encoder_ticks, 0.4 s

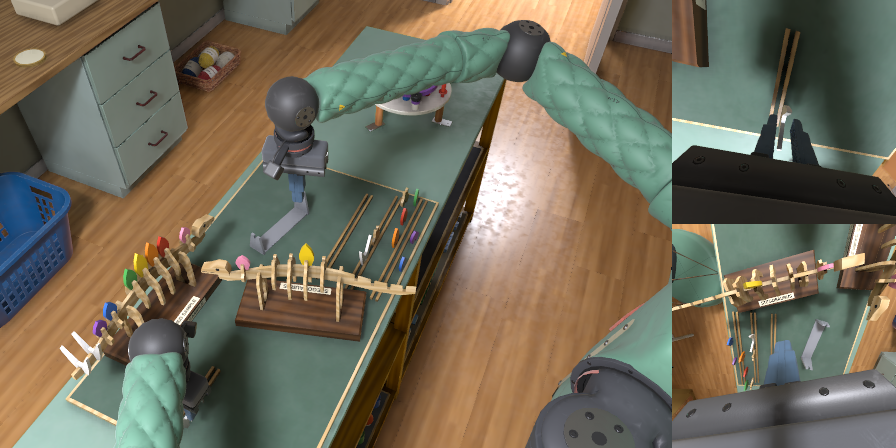R joints 99 13 -86 93 -82 95 -48, 724 160 274, 0 0 -100, 78 63 0, 0. L joints 87 83 -95 117 86 -83 -33, 611 529 66, 0 0 -100, -92 -38 0, 20. Torso joints 562. Camera 77 653 1069, 50 -46 -73, -67 -74 0
3174,2197,1068,3111,1119,3131,1501,0,3040,2992,966,3382,3022,1106,1672,20,562

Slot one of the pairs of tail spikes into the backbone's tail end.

3174,2197,1068,3111,1119,3131,1501,0,3025,2989,961,3377,3012,1125,1671,20,563
